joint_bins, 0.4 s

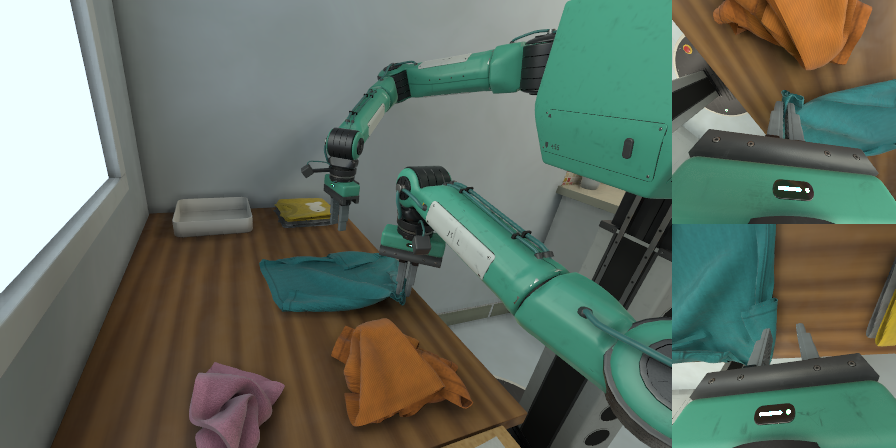R joints 77 50 -105 105 74 -69 40, 528 -263 880, -1 0 -100, 33 -94 0, 36. L joints 41 19 -71 108 46 -102 140, 432 11 865, -1 0 -100, 90 -44 -1, 5. Torso joints 740. Base. Camera 661 508 1227, -15 -90 -41, -99 13 8

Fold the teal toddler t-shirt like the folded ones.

120 114 128 129 118 129 148 84 128 128 128 128 128 128 128 3 128 128 128 128
